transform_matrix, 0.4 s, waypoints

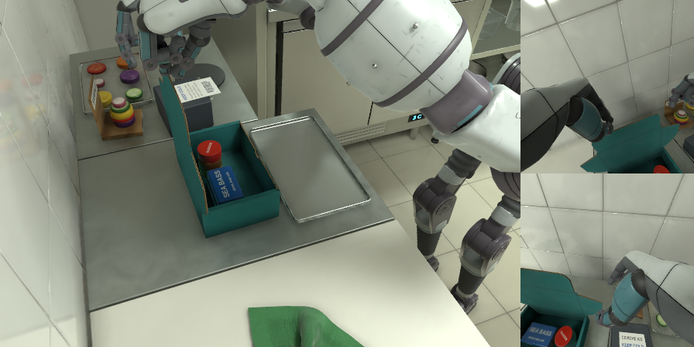R 798 -370 232, 14 45 -88, 95 -31 -1, 43, tips 21 14 153, 22 102 155, 9 55 92. L 841 -157 327, 12 -29 -95, -96 19 -18, 0, tips 20 -46 152, 27 -62 154, 9 -54 86. Base. Camera 1026 397 670, -37 -60 -71, -85 53 -1
right matrix: 0.283 0.949 0.137 0.798 0.834 -0.314 0.454 -0.370 0.474 -0.014 -0.881 0.232; gripper: 0.043; thumb: 0.021 0.014 0.153; index: 0.022 0.102 0.155; middle: 0.009 0.055 0.092
left matrix: -0.236 -0.965 0.117 0.841 -0.936 0.194 -0.293 -0.157 0.260 -0.179 -0.949 0.327; gripper: 0.000; thumb: 0.020 -0.046 0.152; index: 0.027 -0.062 0.154; middle: 0.009 -0.054 0.086
base: 0.000 0.000 0.000

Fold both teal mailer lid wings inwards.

right matrix: 0.280 0.949 0.142 0.798 0.837 -0.314 0.447 -0.369 0.469 -0.006 -0.883 0.232; gripper: 0.039; thumb: 0.021 0.018 0.153; index: 0.021 0.098 0.155
left matrix: -0.232 -0.965 0.120 0.840 -0.937 0.189 -0.294 -0.156 0.261 -0.180 -0.948 0.322; thumb: 0.020 -0.048 0.151; index: 0.027 -0.065 0.154
